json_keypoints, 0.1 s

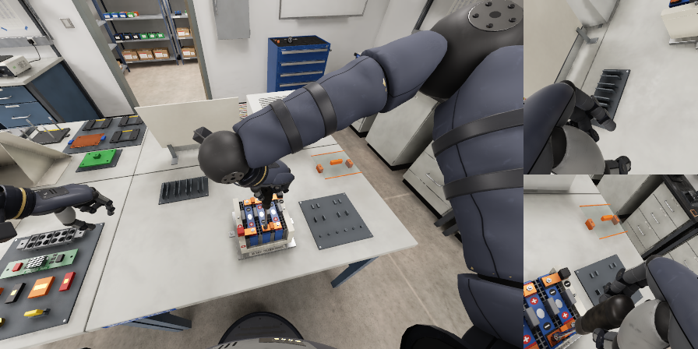R 406 -32 305, 1 0 -100, 66 -75 1, 24, tips 15 27 124, 24 65 125, 6 67 125, -10 42 56, -22 41 51. L 389 401 243, 0 0 -100, -82 57 0, 19, tips 15 -23 125, 16 -70 125, 6 -43 74, -10 -40 66, -21 -39 59. Base. Camera 128 -3 674, 67 -4 -74, -5 -100 0
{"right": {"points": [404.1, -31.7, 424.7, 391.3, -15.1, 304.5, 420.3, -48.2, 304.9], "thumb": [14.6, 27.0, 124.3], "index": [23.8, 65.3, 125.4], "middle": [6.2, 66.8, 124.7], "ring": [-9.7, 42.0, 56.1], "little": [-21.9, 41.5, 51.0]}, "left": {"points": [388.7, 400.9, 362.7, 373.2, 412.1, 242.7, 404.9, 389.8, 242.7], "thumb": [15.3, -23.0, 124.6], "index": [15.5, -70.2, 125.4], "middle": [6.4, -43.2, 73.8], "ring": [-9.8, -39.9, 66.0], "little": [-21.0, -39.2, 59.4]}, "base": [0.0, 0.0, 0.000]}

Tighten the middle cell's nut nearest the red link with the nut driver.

{"right": {"points": [405.1, -32.0, 423.6, 402.1, -18.2, 303.6, 409.3, -46.6, 303.7], "thumb": [16.8, 44.3, 119.6], "index": [22.9, 54.8, 122.3], "middle": [6.0, 58.3, 121.7], "ring": [-9.8, 42.1, 56.0], "little": [-21.5, 41.5, 50.9]}, "left": {"points": [389.3, 400.6, 362.7, 373.8, 411.7, 242.7, 405.4, 389.5, 242.7], "thumb": [15.7, -23.3, 124.6], "index": [15.4, -69.9, 125.4], "middle": [6.4, -43.7, 73.9], "ring": [-9.9, -39.8, 66.0], "little": [-20.7, -39.2, 59.4]}, "base": [0.1, 0.1, 0.000]}
